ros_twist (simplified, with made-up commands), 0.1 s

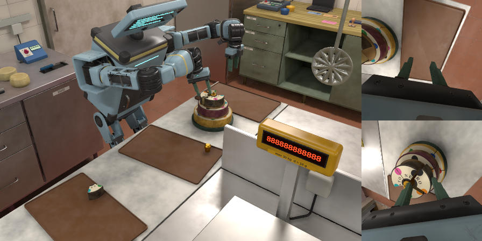R 420 124 166, 28 15 -95, -83 -46 -31, 50. L 425 384 212, 0 0 -100, 1 100 0, 44. Base. Camera 1330 -1153 1003, -54 65 -54, 77 64 -1

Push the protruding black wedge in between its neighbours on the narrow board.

right_twist: {linear: {x: 0.012, y: 0.004, z: -0.002}, angular: {x: 0.01, y: 0.02, z: 0.01}}
right_gripper: {position: 0.040}
left_twist: {linear: {x: 0.000, y: 0.000, z: 0.000}, angular: {x: 0.00, y: 0.00, z: 0.00}}
left_gripper: {position: 0.044}
cmd_vel: {linear: {x: 0.000, y: 0.000}, angular: {z: 0.00}}
